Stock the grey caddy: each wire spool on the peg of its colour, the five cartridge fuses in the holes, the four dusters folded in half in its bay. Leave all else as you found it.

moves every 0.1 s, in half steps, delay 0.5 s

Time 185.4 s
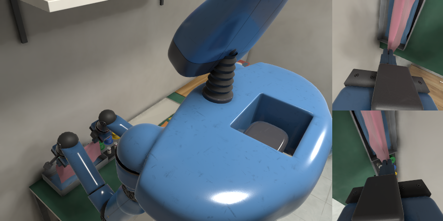C536 R427729491463588530431453554002e520709453 L396729452463588529569547445003e470712384

R469522525 L469522525
R474518522 L474518520
R477514519 L477512519502500501500
R479510515 L479510515
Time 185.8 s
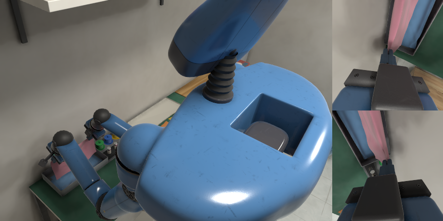C536 R418732498460586532432449553002e515705456 L388732459460586532567551446003e465709388

R482508514 L479510515
R482508514 L482510514
R486508513 L487508511
R490508508 L490508508
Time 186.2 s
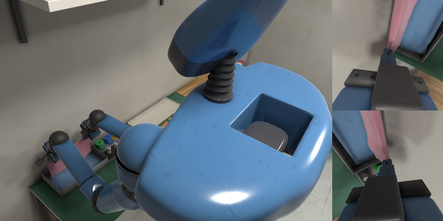C536 R411737504459585533433448553002e510702459 L380737465459585533567552447003e461706391

R495510505 L495510505
R498510501 L498508501
R502510501 L502510499
R503510497 L503510497
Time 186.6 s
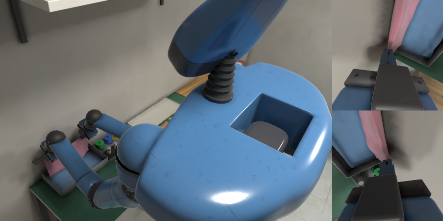C536 R407739507459585533433448553002e506698461 L376739468459585533567553447003e457703394

R505512497 L505512497
R507514496 L507514496
R510516492 L510516492498500499500
R513518489499500498500 L513518489497500497500
